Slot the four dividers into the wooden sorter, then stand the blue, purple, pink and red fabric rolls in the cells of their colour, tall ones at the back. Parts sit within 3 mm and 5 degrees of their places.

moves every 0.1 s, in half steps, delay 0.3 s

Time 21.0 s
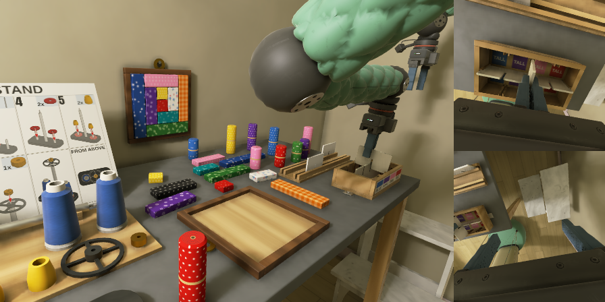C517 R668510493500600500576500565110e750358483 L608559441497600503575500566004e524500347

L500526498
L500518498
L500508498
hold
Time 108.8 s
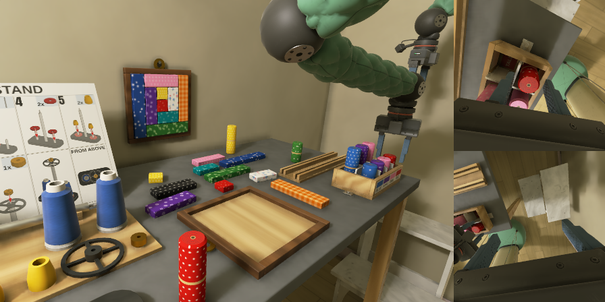C517 R668510493500600500576500565110e750358483 L629560446500600500578500437053e529479374

L453426464
L430450444e436466451
L418476435e432472435
L413492434e434480425
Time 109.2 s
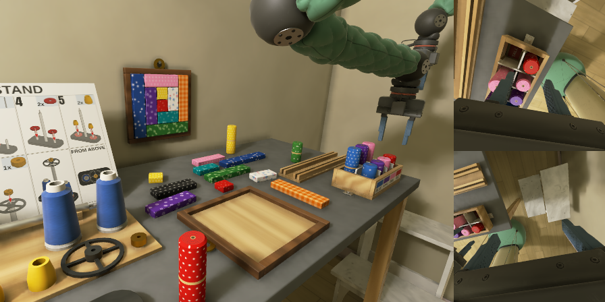C517 R668510493500600500576500565110e750358483 L624544442500600500578500437053e521471371

L411498432e436482416
L413500432e440480415
L415500433e443478412
L415500433e447478410
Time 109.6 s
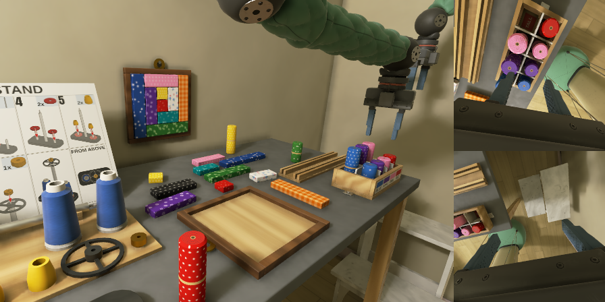C517 R668510493500600500576500565110e750358483 L605541428500600500578500437053e505466354

L413498434e450474407
L413498434e456476403
L411496434e459472403
L411498434e463468402
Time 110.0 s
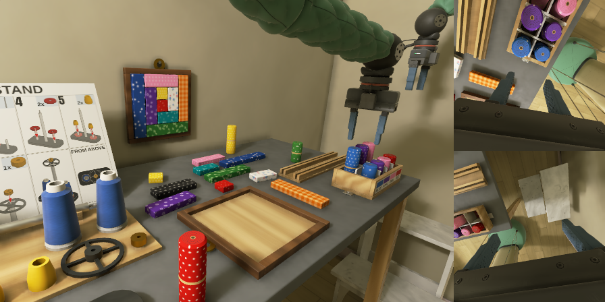C517 R668510493500600500576500565110e750358483 L584541412500600500578500437053e492460333

L416498435e470468402
L415500431e475468399
L412500430e478466394
L415498431e482466395
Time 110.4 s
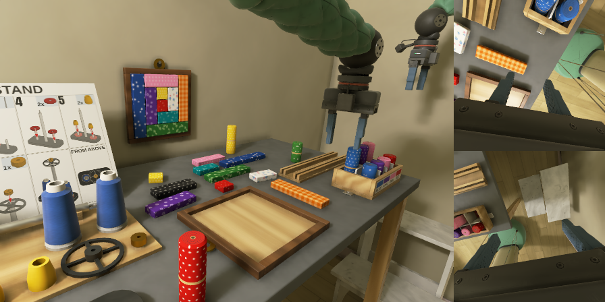C517 R668510493500600500576500565110e750358483 L564541398500600500578500437053e484454310

L416498429e489466398
L418498426e495468398
L422498425e500468402
L419498422e506468400
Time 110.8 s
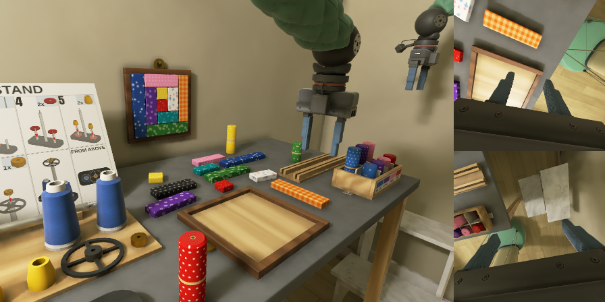C517 R668510493500600500576500565110e750358483 L546541383500600500578500437053e480446285

L423498423e510466408
L424498419
L426500416
L430500415
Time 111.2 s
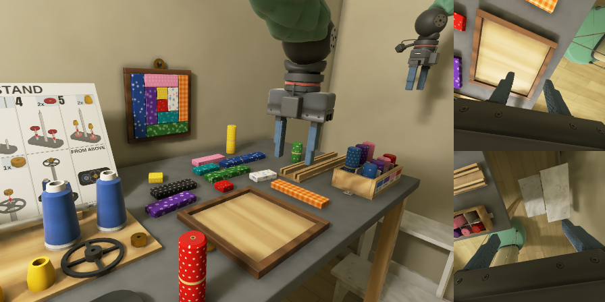C517 R668510493500600500576500565110e750358483 L530541368500600500578500437053e482438262

L432498415
L433498413
L435498412
L435498414
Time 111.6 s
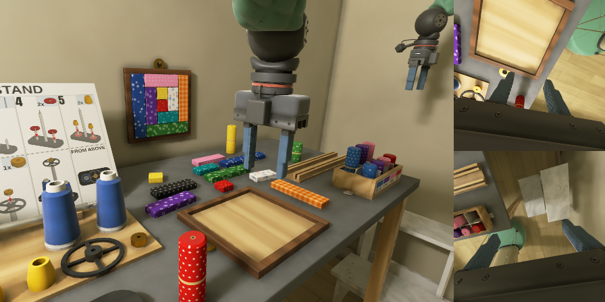C517 R668510493500600500576500565110e750358483 L514541350500600500578500437053e488431239

L436500416
L441504421
L455508436
L470510460
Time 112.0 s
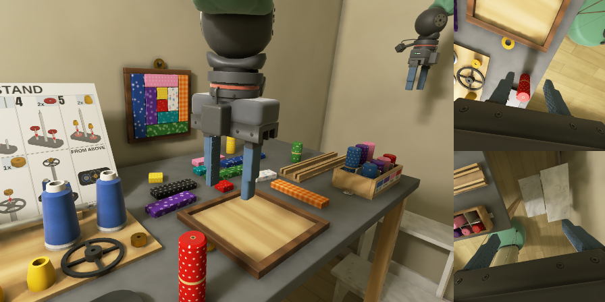C517 R668510493500600500576500565110e750359483 L499542331500600500578500437053e496425221

L485506481
L497500495
hold
hold
